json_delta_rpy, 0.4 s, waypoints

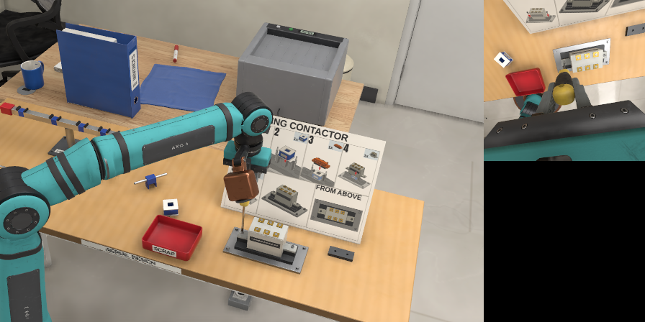R 543 -357 219, 0 0 -100, 15 -99 0, 31. Camera -531 -771 1230, 72 29 -63, 41 -91 6

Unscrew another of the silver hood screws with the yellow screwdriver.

{"arm": {"position": {"x": 0.1, "y": 0.5, "z": -4.0}, "rotation": {"roll": 0.2, "pitch": 0.1, "yaw": -3.9}, "grip": 0.20}}
